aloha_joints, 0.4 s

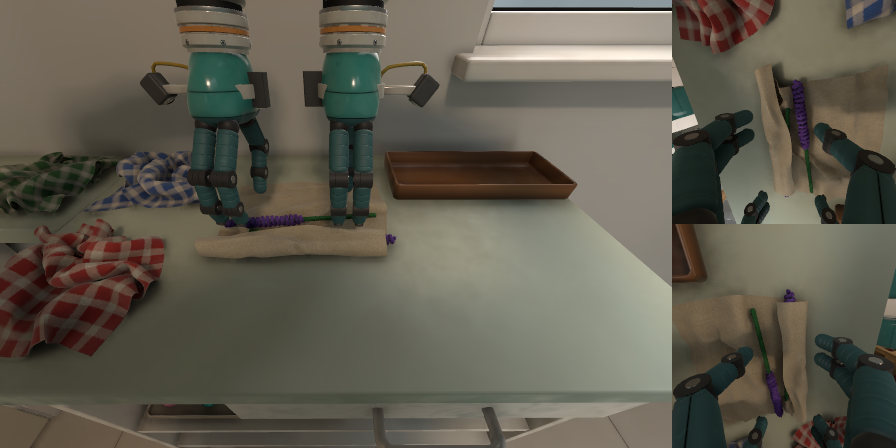R joints 86 28 -78 77 92 -85 -114, 448 -15 866, -16 0 -99, -99 1 16, 68, tips 0 -43 146, 12 42 147, -12 42 147. L joints 92 42 -93 86 -77 75 51, 447 111 866, -18 1 -98, 97 -13 -18, 67, tips 0 42 145, 12 -42 147, -12 -41 147. Torso joints 486. Base. Head 0 42. Camera 192 0 1049, 74 0 -67, 0 -100 0
[1.603, 0.738, -1.628, 1.506, -1.341, 1.311, 0.895, 0.53, 0.000, 0.042, 0.145, 0.012, -0.042, 0.147, -0.012, -0.041, 0.147, 1.492, 0.487, -1.366, 1.350, 1.612, -1.481, -1.985, 0.54, 0.000, -0.043, 0.146, 0.012, 0.042, 0.147, -0.012, 0.042, 0.147, 0.486, 0.000, 0.000, 0.000, -0.002, 0.733]

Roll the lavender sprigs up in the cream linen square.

[1.605, 0.742, -1.631, 1.526, -1.328, 1.309, 0.993, 0.57, 0.000, 0.045, 0.145, 0.012, -0.043, 0.147, -0.012, -0.044, 0.147, 1.492, 0.492, -1.371, 1.372, 1.626, -1.482, -1.968, 0.57, 0.000, -0.045, 0.146, 0.012, 0.044, 0.147, -0.012, 0.044, 0.147, 0.486, 0.000, 0.000, 0.000, -0.002, 0.733]
